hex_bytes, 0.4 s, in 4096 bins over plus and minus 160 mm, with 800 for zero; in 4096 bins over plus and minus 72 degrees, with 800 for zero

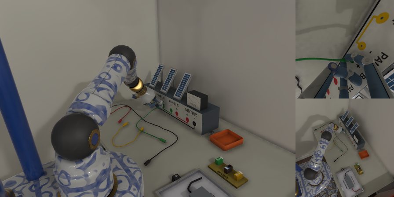R 23 532 1105, 52 79 31, 69 -61 39, 18, tips 0 28 99, 11 2 143, -11 2 143. Base. Camera 579, -3 40 92, 100 7 0

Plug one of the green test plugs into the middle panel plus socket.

7F988385880180B807FA78008008008008008008008008007FF801801
